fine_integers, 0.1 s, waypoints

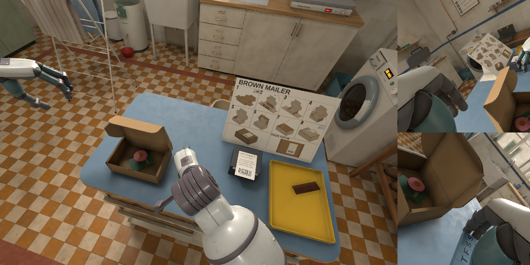R 715 -36 131, 20 -14 -97, 82 56 9, 105, tips 21 -7 153, 30 119 154, 6 119 154. L 739 421 321, 18 -24 -95, -67 68 -30, 56, tips 21 -20 153, 30 -96 155, 6 -97 155. Base. Camera 441 -116 730, 60 14 -79, 28 -96 5
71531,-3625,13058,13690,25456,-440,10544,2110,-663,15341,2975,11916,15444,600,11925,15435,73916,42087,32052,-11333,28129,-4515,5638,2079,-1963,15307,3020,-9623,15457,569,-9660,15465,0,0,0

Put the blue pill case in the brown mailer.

70503,2682,13078,11914,26143,-294,9120,2205,596,15577,2962,10983,15565,599,11395,15442,73912,42058,31960,-11478,28137,-4456,5657,2089,-1943,15307,3018,-9630,15456,571,-9662,15461,-3,26,7
